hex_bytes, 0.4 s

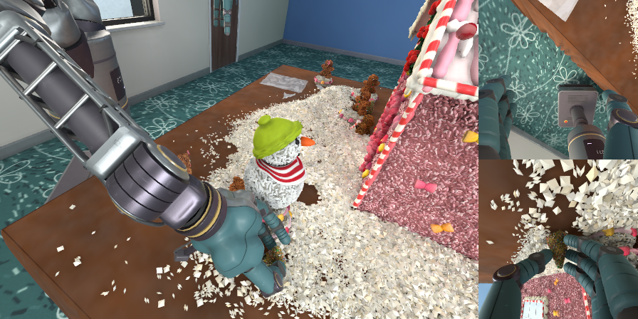R 104 485 268, 59 79 17, -22 -4 97, 27, tips 0 -27 232, 37 25 235, 0 28 235, -37 25 234. L -69 223 1473, 0 100 0, 17 0 -98, 202, tips 0 120 232, 37 -117 234, 0 -117 234, -37 -117 234. Camera 1307, 4 62 78, 100 -6 0

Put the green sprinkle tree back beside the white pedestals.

8017FF814800800800DA78007D480080081080180083F80D80080A7F2801800800800800800000800800800800800800800800800800800800
